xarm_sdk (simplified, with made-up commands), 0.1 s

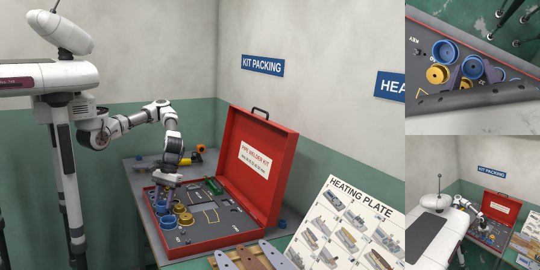R 411 -275 69, -30 -16 -94, -46 89 -1, 48. Base. Camera -6 -1250 676, 49 82 -30, 86 -51 1
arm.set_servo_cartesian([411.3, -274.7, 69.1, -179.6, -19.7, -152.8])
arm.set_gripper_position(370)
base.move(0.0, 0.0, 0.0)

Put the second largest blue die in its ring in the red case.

arm.set_servo_cartesian([411.3, -274.7, 65.1, -179.6, -19.7, -152.8])
arm.set_gripper_position(294)
